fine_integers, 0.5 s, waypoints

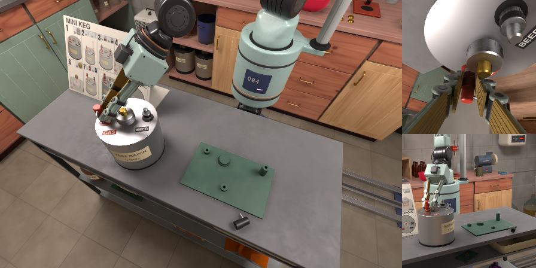R 706 -366 214, 52 -48 -71, 69 73 0, 25. Camera 960 50 671, -53 -22 -82, -40 92 1
70552,-36559,21423,8827,22143,-3614,2456

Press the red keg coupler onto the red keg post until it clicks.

70456,-36524,20121,8879,22338,-3564,1519
